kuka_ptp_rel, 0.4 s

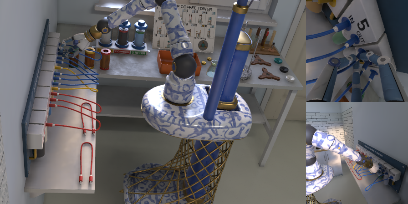R joints 75 45 51 108 -54 1 68, 607 -264 190, 75 0 -66, 33 -86 38, 8, tips 0 -11 147, 16 7 144, -8 2 147. Torso joints 562. Base. Camera 508 1518 1253, -17 -79 -59, -98 11 14

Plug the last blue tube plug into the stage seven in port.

PTP_REL {A1 0.74, A2 -0.73, A3 0.11, A4 1.19, A5 0.11, A6 -0.61, A7 -0.02}
GRIP(9.9)
